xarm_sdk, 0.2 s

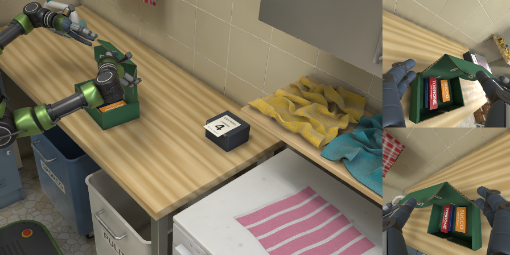R 555 -136 245, 72 51 -47, 19 -80 -57, 107, tips 0 -63 146, 12 61 147, -12 61 147. L 556 131 246, 72 -52 -47, -20 -79 58, 107, tips 0 63 146, 12 -61 147, -12 -62 147. Base. Camera -130 -1442 1102, 48 64 -60, 81 -58 3
right.set_servo_cartesian([554.7, -135.6, 245.4, -129.4, -42.0, -25.8])
right.set_gripper_position(721)
right.move_thumb(0.0, -62.8, 145.6)
right.move_index(11.5, 61.5, 146.8)
right.move_middle(-11.5, 60.8, 147.0)
left.set_servo_cartesian([555.9, 131.1, 245.8, 128.7, -41.9, 26.0])
left.set_gripper_position(722)
left.move_thumb(0.0, 62.6, 145.6)
left.move_index(11.5, -61.4, 146.7)
left.move_middle(-11.5, -62.0, 146.8)
base.move(0.0, 0.0, 0.0)

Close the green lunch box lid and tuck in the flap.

right.set_servo_cartesian([574.0, -120.6, 234.0, -128.8, -41.9, -25.8])
right.set_gripper_position(737)
right.move_thumb(0.0, -63.8, 145.6)
right.move_index(11.5, 62.5, 146.8)
right.move_middle(-11.5, 61.8, 147.0)
left.set_servo_cartesian([574.5, 115.6, 235.4, 128.7, -41.9, 25.5])
left.set_gripper_position(736)
left.move_thumb(0.0, 62.6, 144.6)
left.move_index(11.5, -62.4, 146.7)
left.move_middle(-11.5, -61.0, 146.8)
base.move(0.0, -0.1, 0.0)
